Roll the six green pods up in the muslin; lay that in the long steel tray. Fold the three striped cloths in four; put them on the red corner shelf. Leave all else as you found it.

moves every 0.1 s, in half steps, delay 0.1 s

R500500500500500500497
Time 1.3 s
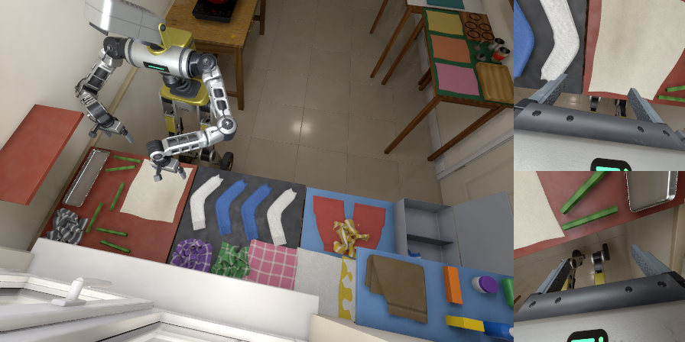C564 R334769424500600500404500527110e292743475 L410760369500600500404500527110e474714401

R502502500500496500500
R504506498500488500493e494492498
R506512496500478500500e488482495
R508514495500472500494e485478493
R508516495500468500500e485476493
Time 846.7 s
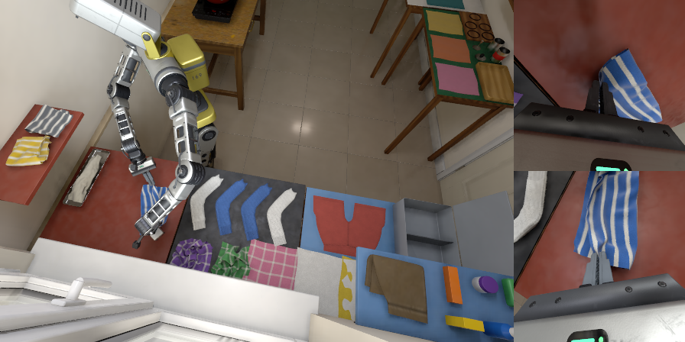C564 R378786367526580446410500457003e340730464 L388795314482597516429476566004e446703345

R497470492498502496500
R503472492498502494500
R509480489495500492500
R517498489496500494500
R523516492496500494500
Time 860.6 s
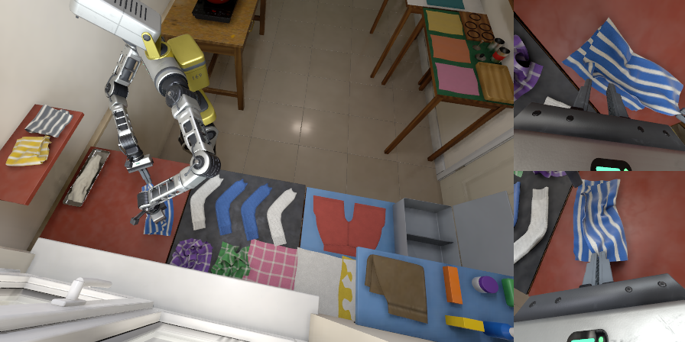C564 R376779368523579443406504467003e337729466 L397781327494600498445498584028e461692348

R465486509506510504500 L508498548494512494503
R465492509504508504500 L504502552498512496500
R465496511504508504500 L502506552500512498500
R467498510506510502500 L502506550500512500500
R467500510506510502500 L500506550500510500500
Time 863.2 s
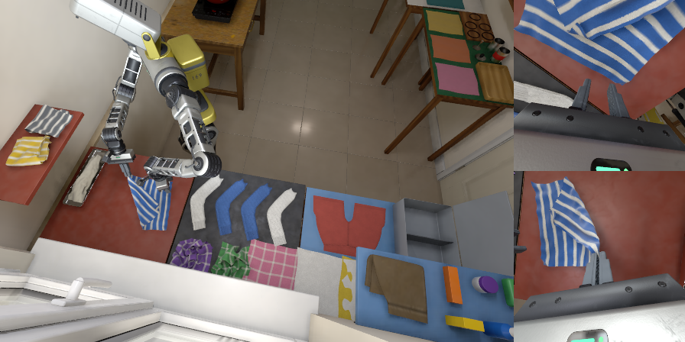C564 R352775374506587450401500489003e342740473 L399783361498600493470506595031e462693348

hold
hold
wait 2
R500500500 L498500500 B500500501
B500500502
R498500502 L498500500500502500500 B500500503
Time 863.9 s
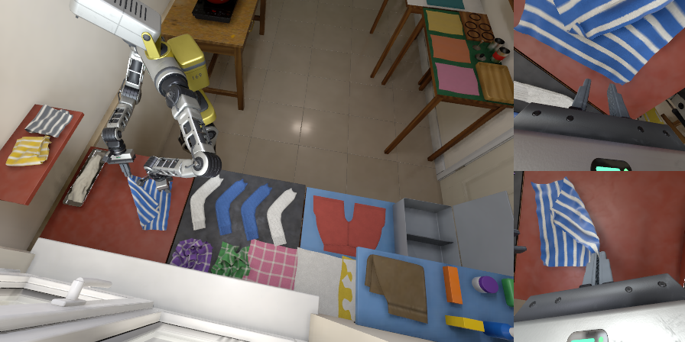C564 R352775374505587450401500489003e348743472 L399783361498600493470506595031e462693348

R496500502 L496500500 B500500504
R496500502 L494500500 B500500506
R494500502500502500500 L494500500 B500500507
R492500505 L494500500500502500500 B500500508
R490500507500504500500 L490500503500504500500 B500500508
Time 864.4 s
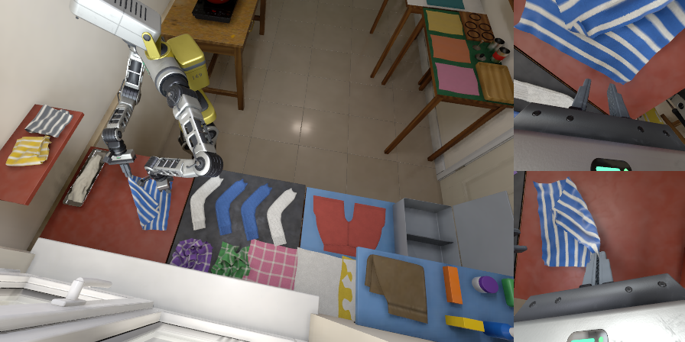C564 R353775374506587450401500488003e347743471 L400783361498600493469506595031e463694348

R490500507 L488500503 B500500509
R488500507500504500500 L486500501500504500500 B500500511
R489500509 L486500501500504500500 B500500512
R487500509500504500500 L484500501500504500500e483502493 B500500513
R485500509500506500500 L482500503500504500500 B500500514
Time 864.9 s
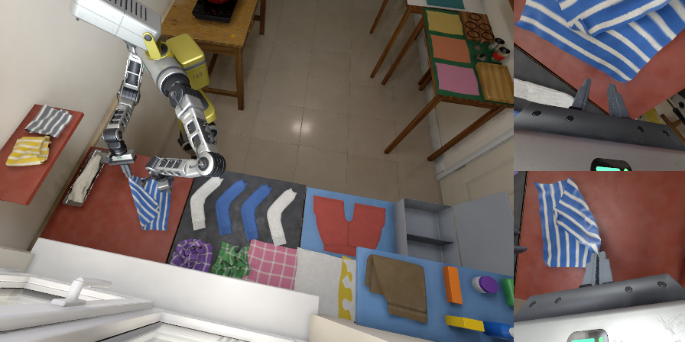C564 R354775373506587450401500487003e346744471 L401783361498600493469506595031e465696349

R483500511500506500500 L480500503500504500500 B500500515
R481500511500504500500 L480500503500506500500 B500500516
R481500511500504500500 L478500502500506500500 B500500517
R479500514500506500500 L476500502500506500500 B500500517
R477500516500508500500 L474500504500506500500 B500500518
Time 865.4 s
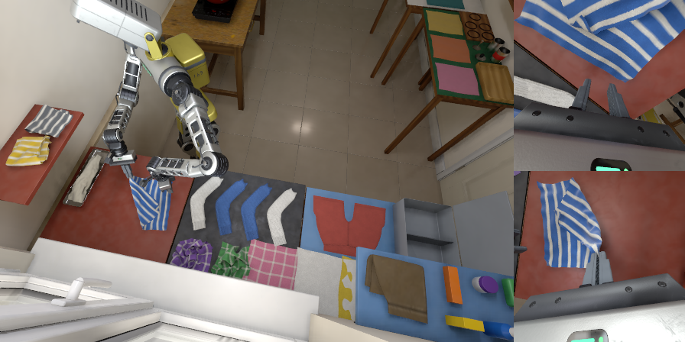C564 R355775372507586450401500486003e344745470 L402783361498600493467506594031e467698351

R477500516500508500500 L474500504500508500500 B500500519
R477502514500508500500 L474500504500508500500 B500500520
R475500514500506500500 L472500504500506500500 B500500521
R473500516500506500500 L470500504500508500500 B500500521
R473500518500508500500 L468500504500508500500 B500500521
